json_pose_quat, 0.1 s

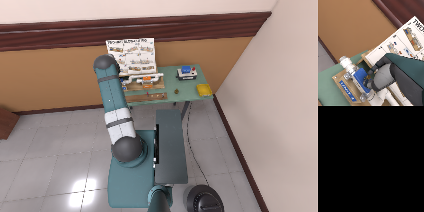R 312 -668 154, 0 0 -100, 33 -94 0, 9, tips 15 30 124, 15 64 126, 6 43 74. Base. Head -90 58. Camera -60 104 912, 0 -53 -85, -100 0 0
{"arm": {"position": [0.312, -0.668, 0.154], "rotation": [0.001, -0.986, -0.168, 0.000], "gripper": 0.009, "thumb": [0.015, 0.030, 0.124], "index": [0.015, 0.064, 0.126], "middle": [0.006, 0.043, 0.074]}, "base": [0.000, 0.000, 0.000], "head": [-1.572, 1.014]}

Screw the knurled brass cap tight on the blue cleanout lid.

{"arm": {"position": [0.313, -0.669, 0.153], "thumb": [0.015, 0.029, 0.124], "index": [0.015, 0.065, 0.125]}}
